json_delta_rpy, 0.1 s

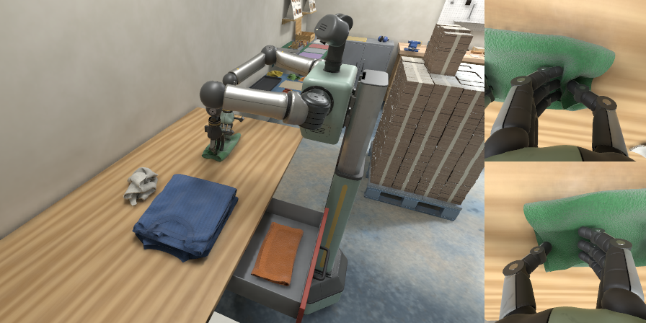R 546 -53 887, 0 2 -100, -9 100 2, 41, tips 0 -31 145, 23 29 146, 0 28 146, -23 30 146. L 529 115 887, 0 -3 -100, -8 100 -3, 8, tips 0 12 142, 23 -13 145, 0 -14 146, -23 -12 145. Base. Camera -59 1190 1635, 32 -77 -55, -92 -40 3

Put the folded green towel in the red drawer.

{"right": {"position": {"x": -0.2, "y": -1.0, "z": 0.0}, "grip": 0.46, "thumb": {"thumb_x": 0.0, "thumb_y": -1.1, "thumb_z": -0.5}, "index": {"index_x": 0.0, "index_y": 1.6, "index_z": 0.0}, "middle": {"middle_x": 0.0, "middle_y": 1.5, "middle_z": -0.3}, "ring": {"ring_x": 0.0, "ring_y": 1.4, "ring_z": 0.2}}, "left": {"grip": 0.00}}
